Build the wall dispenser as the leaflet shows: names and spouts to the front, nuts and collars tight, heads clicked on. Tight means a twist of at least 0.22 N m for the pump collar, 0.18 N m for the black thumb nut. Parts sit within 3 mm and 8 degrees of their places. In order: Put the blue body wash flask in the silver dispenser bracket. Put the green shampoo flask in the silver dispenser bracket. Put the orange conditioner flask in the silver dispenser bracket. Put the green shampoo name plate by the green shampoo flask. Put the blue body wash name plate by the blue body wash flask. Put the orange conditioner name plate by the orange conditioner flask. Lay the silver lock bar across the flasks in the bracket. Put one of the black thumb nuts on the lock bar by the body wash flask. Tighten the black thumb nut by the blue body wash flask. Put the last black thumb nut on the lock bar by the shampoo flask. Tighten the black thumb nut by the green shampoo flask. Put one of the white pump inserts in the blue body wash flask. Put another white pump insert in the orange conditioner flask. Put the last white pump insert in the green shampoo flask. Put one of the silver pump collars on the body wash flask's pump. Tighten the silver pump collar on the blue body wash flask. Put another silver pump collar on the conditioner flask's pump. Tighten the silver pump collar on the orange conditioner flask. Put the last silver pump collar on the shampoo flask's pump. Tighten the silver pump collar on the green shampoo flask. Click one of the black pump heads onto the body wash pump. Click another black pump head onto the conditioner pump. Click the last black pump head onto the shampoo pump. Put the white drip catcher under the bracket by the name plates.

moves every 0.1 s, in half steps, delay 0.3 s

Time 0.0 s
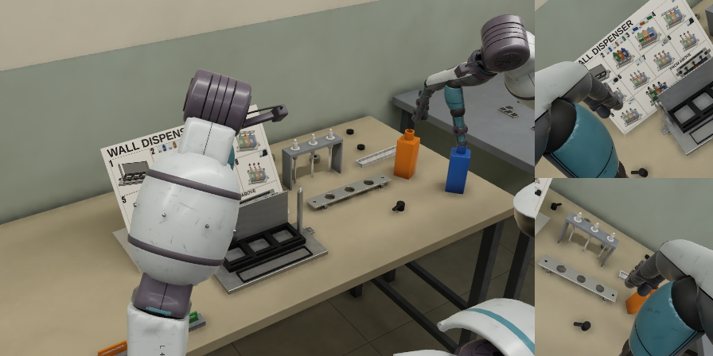C531 R597642543500600500456500590119t521487652i530630654m506630655e699652548 L475636466500600500544500410119t521514652i530370654m506370654e460671378

hold
R500494500 L500494500
R501482497e493494498 L501482497e501486502
R503468497e494480496 L501468497e504472499
R502456495e499464492 L502456495e504458494
R501448497e498456490 L503448497e504456505
R500450500e496456491 L502448499e505458507
R498456501e499460492 L499458503e505460502
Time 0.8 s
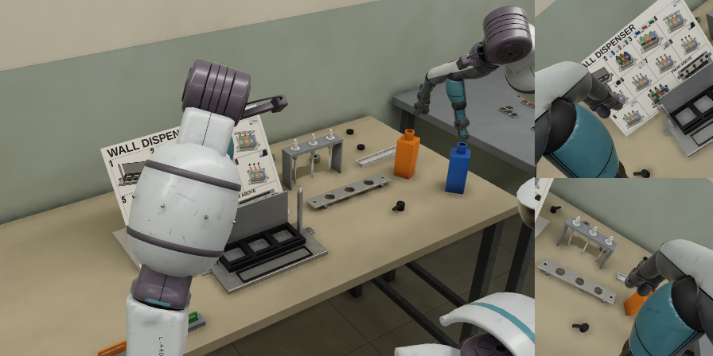C531 R598635542500600500456500590119t521487652i530630654m506630655e698647547 L475630466500600500544500410119t521514652i530370654m506370654e461665378

R500466500e500468494 L498466501501500502500e505468496
R500464500e500468494 L500464500e506466498
R500458500e499464492 L500458500e504460500
R500458500e500464494 L500456500e504458500
R501462502e500468494 L500462500e504462500
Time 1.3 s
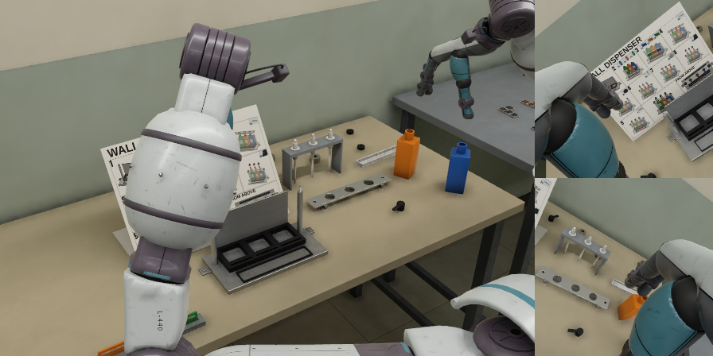C531 R598623542500600500456500590119t521487652i530630654m506630655e698637545 L476618465499600500544501410119t521514652i530370654m506370654e462654379

R499464503e500468494 L499464503e504464499
R499460503e500464494 L499460503e504460500
R498460501e500464494 L499460503499500498500e504458499
R500468500e500470496 L500468500e505460490
R498480501e503480497 L499480503e502472489
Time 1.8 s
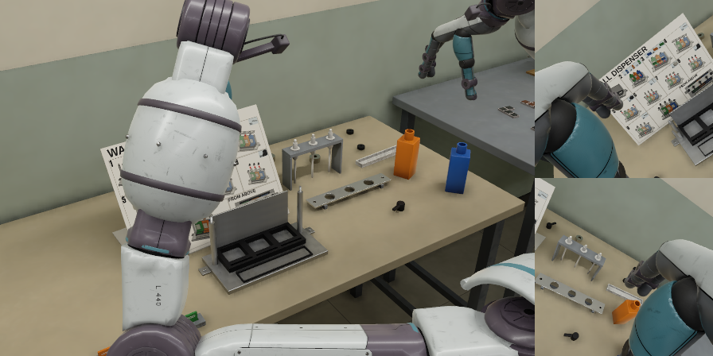C531 R597612543500600500456500590119t521487652i530630654m506630655e697627543 L475606466499600500543501410119t521514652i530370654m506370654e463643379

R499496503 L499494503e501490497
R499502503 Le501498502
hold
hold
hold
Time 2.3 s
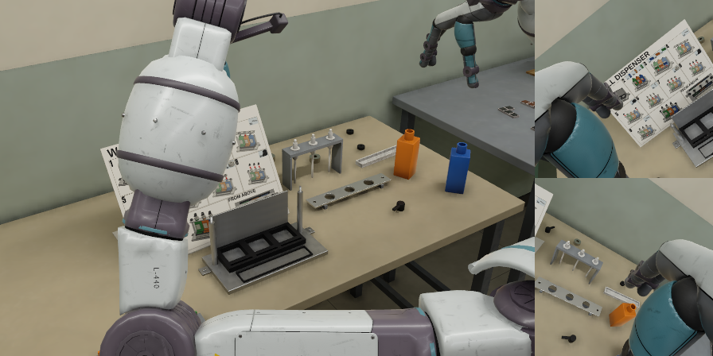C531 R597608543500600500456500590119t521487652i530630654m506630655e698622542 L475602466500600500543500410119t521514652i530370654m506370654e464637378

B501501500
B507505500
B517512500
B528520500
B537526500
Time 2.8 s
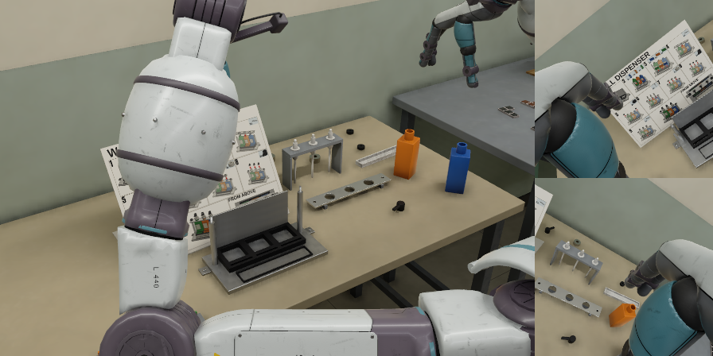C531 R597608543500600501456499590119t521487652i530630654m506630655e697622543 L475601466499600500543500410119t521514652i530370654m506370654e463637378

B543530500
B545532500
B543531500
B539527500
B532522500
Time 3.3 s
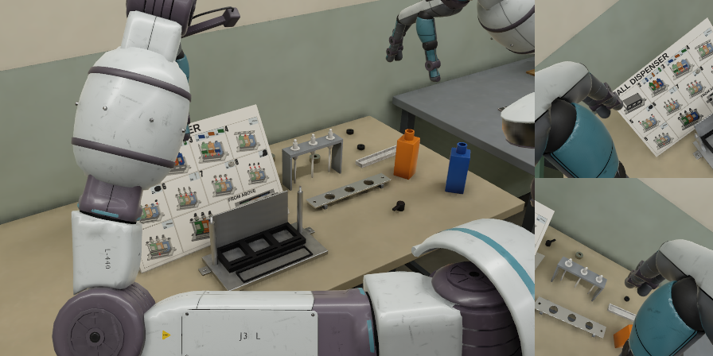C531 R575608555500600500456500590119t521487652i530630654m506630655e675622554 L453602479500600500544500410119t521514652i530370654m506370654e441637390

B522515500
B510508500
hold
hold
hold
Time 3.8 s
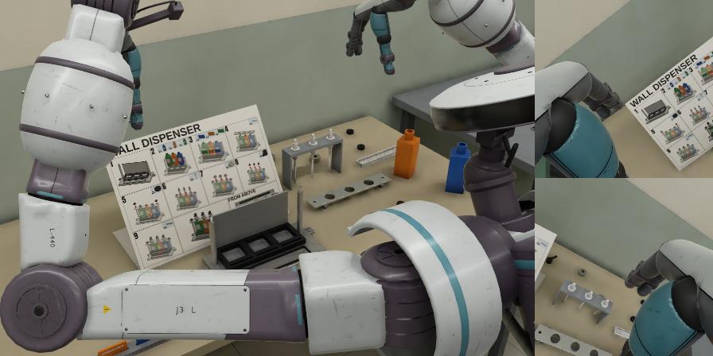C531 R558609565500600500456500590119t521487652i530630654m506630655e659622563 L436603488500600499543499410119t521514652i530370654m506370654e425637399

hold
hold
hold
hold
hold
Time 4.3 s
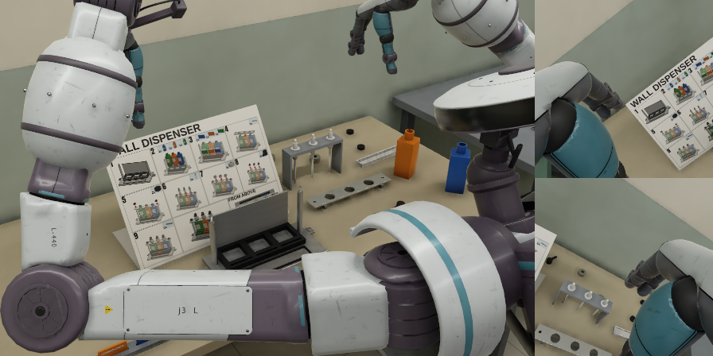C531 R559608564500600500456500590119t521487652i530630654m506630655e660622563 L437602487500600500544500410119t521514652i530370654m506370654e426637398

hold
hold
Ri499500500m500497500
Ri497500500m500476497
Ri494500500m501442479
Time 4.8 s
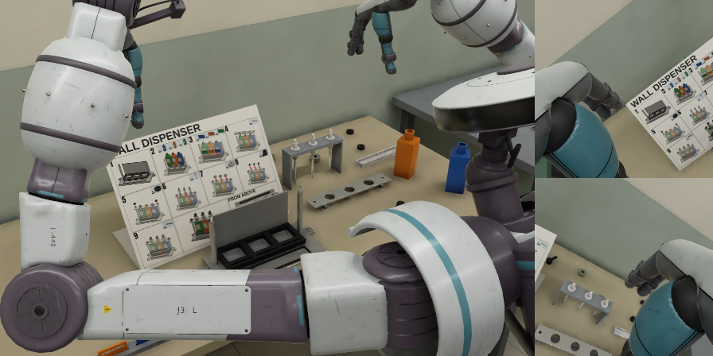C531 R559608564500600500456499590119t521487652i530630654m506630655e660622563 L437602487500600500544500410119t521514652i530370654m506370654e426637398

Ri493500499m502433450
Rm502454446
Rm502483462
hold
hold
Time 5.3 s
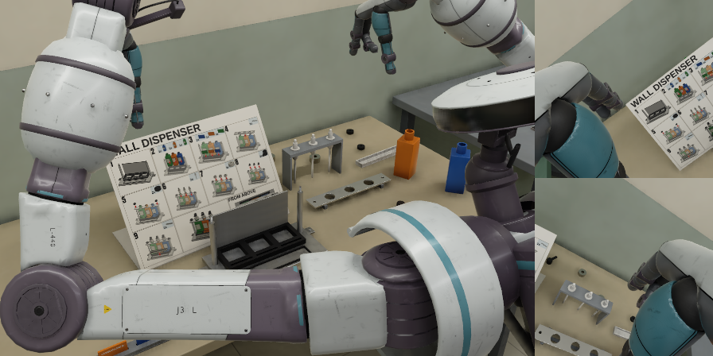C531 R559608564500600500456499590084t521486652i522626654m508556602e660622563 L437602487500600500544500410119t521514652i530370654m506370654e426637398

R517512504500506500500i499499500e528492494
R535526512500512500500t500504501i499496500e559484486
R558542518500518500500t500507501i500493500m500500499e595480475
R576556525500522500500t500510501i500493499e620472461
R589564530500528500500t500510501i500493499e632464448
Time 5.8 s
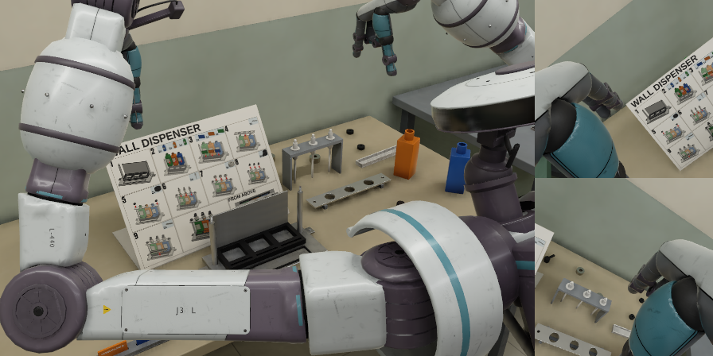C531 R562611565500600501460499592080t521487652i521621655m509555594e666620562 L437602487500600500543500410119t521514652i530370654m506370654e426637398

R596570532500532500500t500510500i500493499e622478445
R598572533500532500500t500511500i500492500e604510452
R598574533500532500500t500511500i500490500e587534458
R598576533500532500500t500510500i500489500e582542458
R598574533500532500500t500510500i500489500e575542456
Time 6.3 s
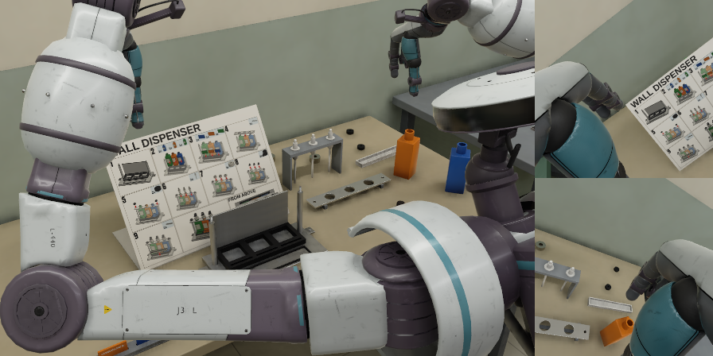C531 R586629573500600500485500599058t522504653i522609655m509555593e697616550 L437602487500600500543500410119t521514652i530370654m506370654e426637398

R600574533502532499500t500510500i500489500e572540453
R600576533501532497500t500510500i500495500e567536451
R598574533499532498500t500509500i501495500e562528449
R594574533499532498500t500500499i501496500
R583572528501528497500t500505499i501489499m500500497
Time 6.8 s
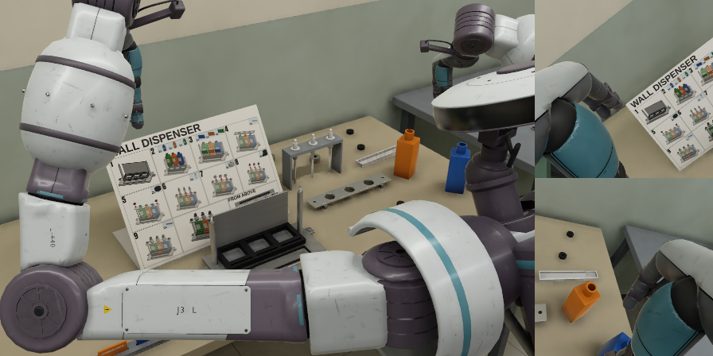C531 R613649582499600500515500599034t522519653i522593655m509555593e718627537 L437602487500600500543500410119t521514652i530370654m506370654e426637398

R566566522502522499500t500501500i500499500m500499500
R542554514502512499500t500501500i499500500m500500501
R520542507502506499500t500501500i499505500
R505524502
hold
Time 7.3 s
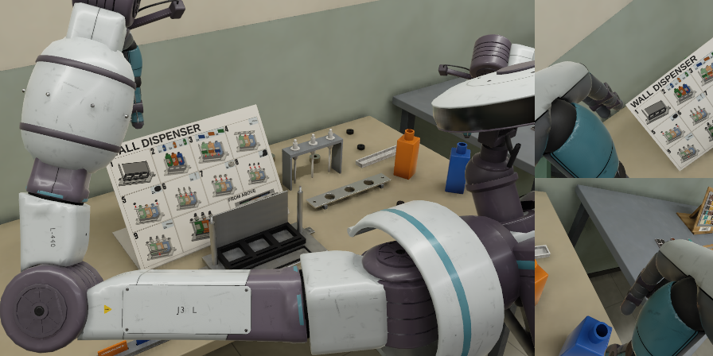C531 R633667589499600500537500593026t521524653i522588655m509554592e729633526 L437602487500600500543500410119t521514652i530370654m506370654e426637398

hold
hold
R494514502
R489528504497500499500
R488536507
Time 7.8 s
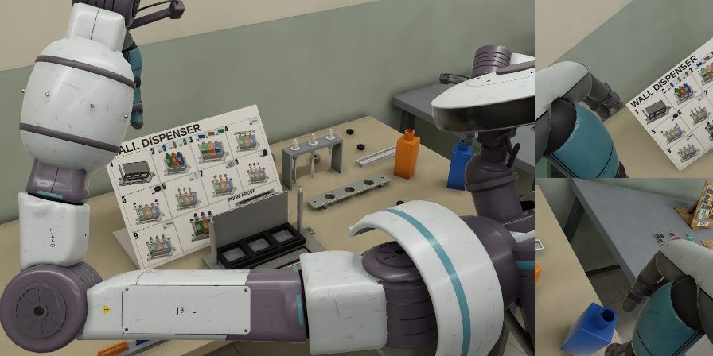C531 R634670589500600500538500593027t522525653i522590654m509555593e730634525 L437602487500600500543500410119t521514652i530370654m506370654e426637398

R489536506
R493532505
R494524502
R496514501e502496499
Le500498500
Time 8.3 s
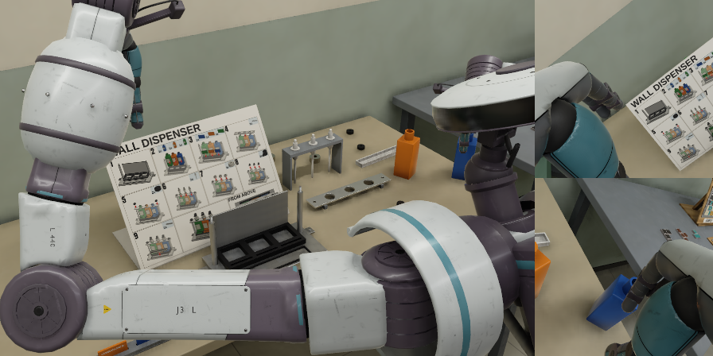C531 R631679590501600499538501593027t522525653i522591654m509555593e728636528 L437602487500600500543500410119t521514652i530370654m506370654e426637398

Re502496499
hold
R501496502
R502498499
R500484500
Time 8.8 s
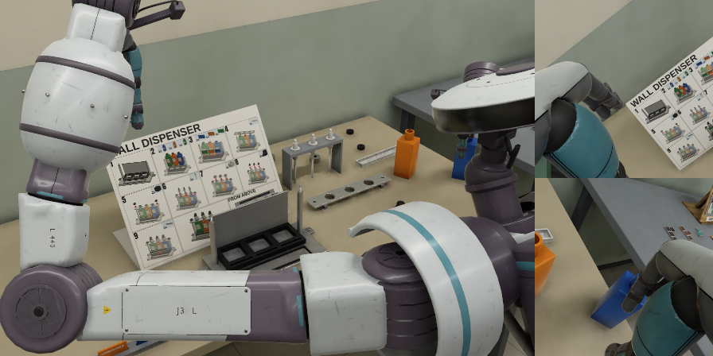C531 R631681590500600499538500593027t522525653i522591654m509555593e728635528 L437602487500600500543500410119t521514652i530370654m506370654e426637398

R501468502
R508456510
R517452521
R533458543
R548468559
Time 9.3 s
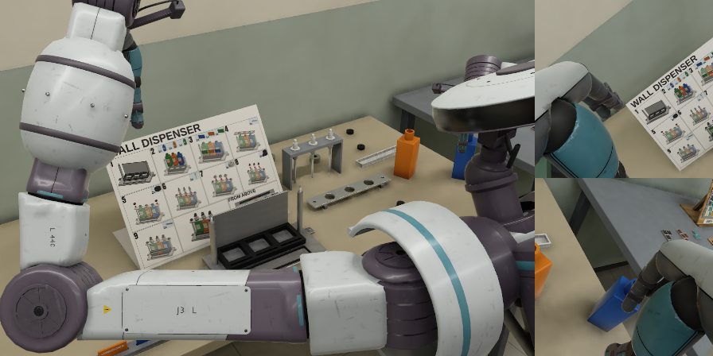C531 R631675591500600499538500593027t522525653i522591654m509555593e728634528 L437602487500600500543500410119t521514652i530370654m506370654e426637398

R548484559
R541496551503500501500
R525510533
R512520515
R503516503
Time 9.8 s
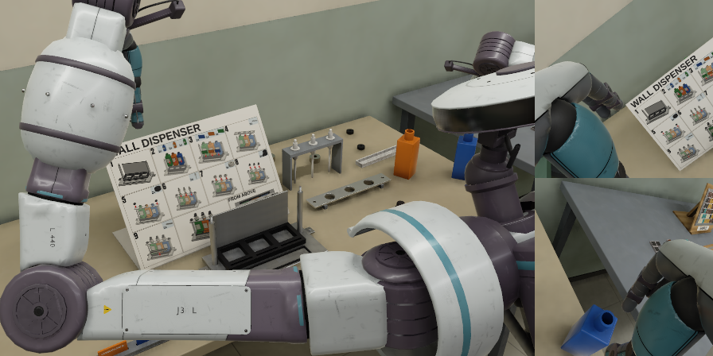C531 R642668605500600499538501593027t522525653i522591654m509555593e730634525 L437602487500600500543500410119t521514652i530370654m506370654e426637398

hold
hold
R494514502
R489530504
R488536507e494502507
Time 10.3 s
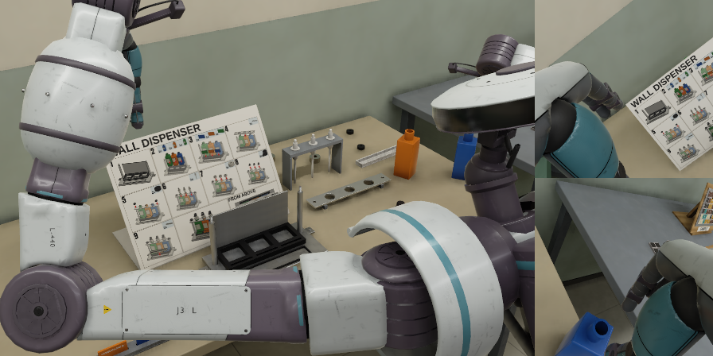C531 R644670607500600500538500593027t522525653i522591654m509555593e731634524 L437602487500600500543500410119t521514652i530370654m506370654e426637398

R489536506e494500507 Le500502500
R493532503
R494526502
R497512503
hold
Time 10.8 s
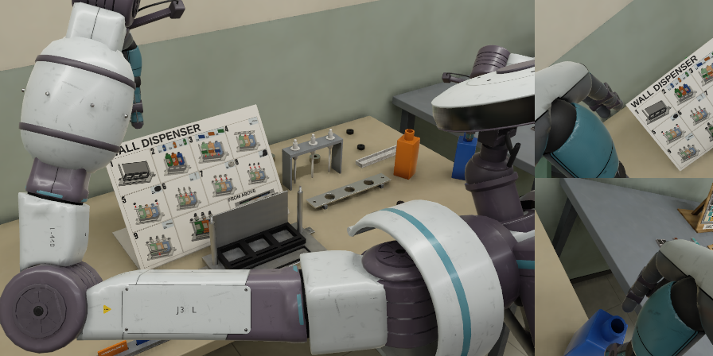C531 R641679608500600500538500593027t522525653i522591654m509555593e730635526 L437602487500600500543500410119t521514652i530370654m506370654e426637398

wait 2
Rt500503500i500498500
Rt500504500i501496500
Rt500504500
Rt499503500i500496500
Rt500503500i500497500
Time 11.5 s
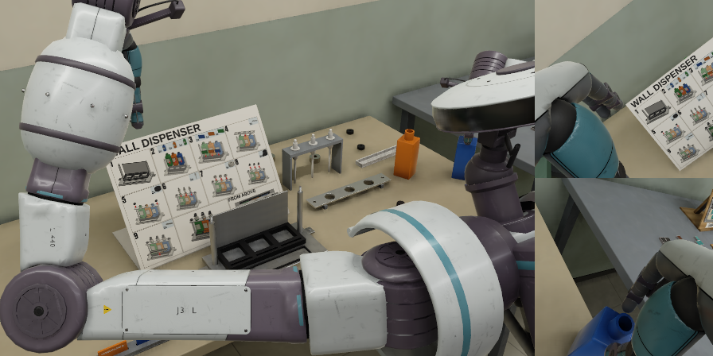C531 R641681608500600500538500593024t522527653i522589654m509555593e730636526 L437602487500600500543500410119t521514652i530370654m506370654e426637398

Rt500503500i500497500
Rt500503500i500497500
Rt500503500i500497500
Rt500503500i501497500
Rt500503500i501496500
Rt499503500
Rt500503500i500497500
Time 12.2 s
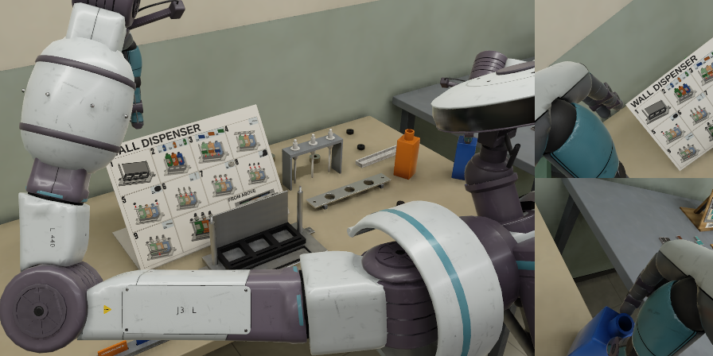C531 R641681608500600500538500593014t522534653i523582654m509555593e730636526 L437602487500600500543500410119t521514652i530370654m506370654e426637398

Rt500503500i500497500
Rt500499500i499501500
Rt500504499i500496499m500500499
Rt501509498i501491498m500499496
Rt501513497i502487497
Rm500500496
Rt501513496i502487496m500500496
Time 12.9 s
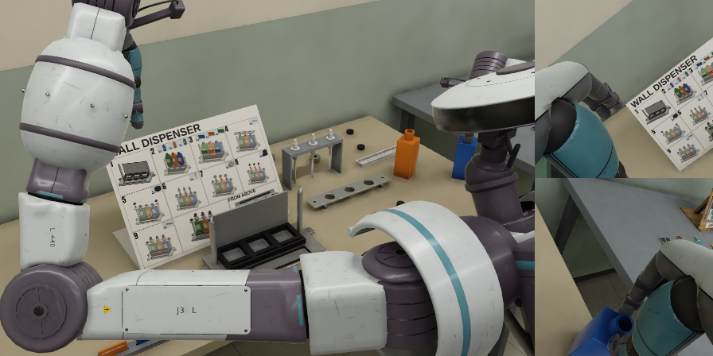C531 R641681608500600500538500593010t521537653i523579654m509555592e730636526 L437602487500600500543500410119t521514652i530370654m506370654e426637398

Rm500500496
Rm500500496
Rt502513497m500500496
hold
R500494500m500500496
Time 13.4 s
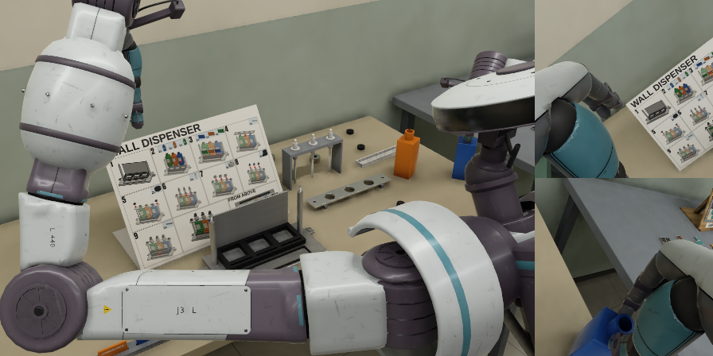C531 R641681608500600500538500593008t521538653i524577654m509554586e730636526 L437602487500600500543500410119t521514652i530370654m506370654e426637398

R500480500
R500472500
R500470500m500501498
R499478498
hold
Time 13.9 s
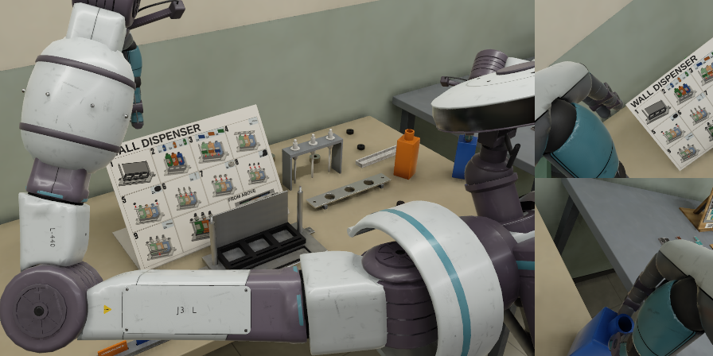C531 R641678608500600500538500593008t521538653i524577654m509554580e729635526 L437602487500600500543500410119t521514652i530370654m506370654e426637398

hold
hold
R486496490499490498500
R465492477499480498500
R445490461500468500500
